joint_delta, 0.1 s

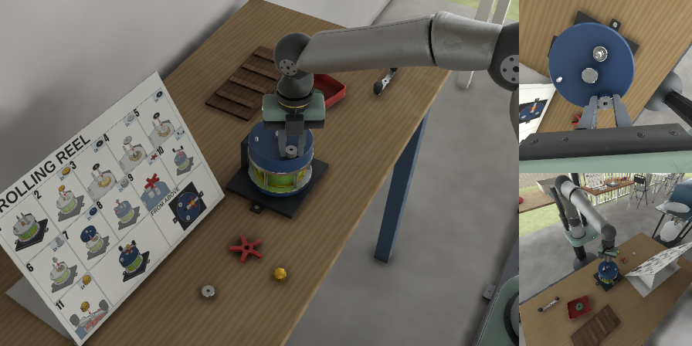R joints 21 30 25 87 -13 66 -116, 591 -36 140, 0 0 -100, -85 -52 0, 23. Torso joints 432. Camera 195 784 1056, 34 -59 -74, -87 -50 1

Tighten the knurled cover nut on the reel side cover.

R458492438500535495764477
